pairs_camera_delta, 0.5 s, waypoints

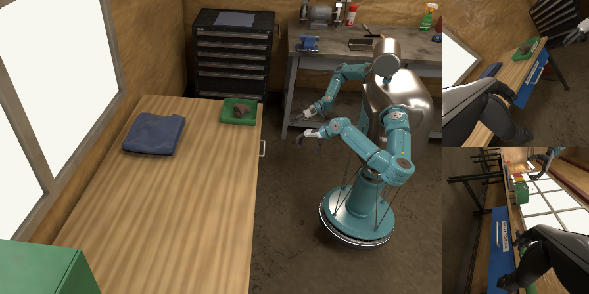R 448 -153 2030, -73 43 52, -51 14 -85, 70, tips 15 4 125, 22 90 126, 4 89 125. L 412 4 1587, -5 75 66, 81 41 -41, 68, tips 15 -5 124, 21 -89 126, 5 -89 125. Base. Camera 1979, 1 -77 -64

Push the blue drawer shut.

done
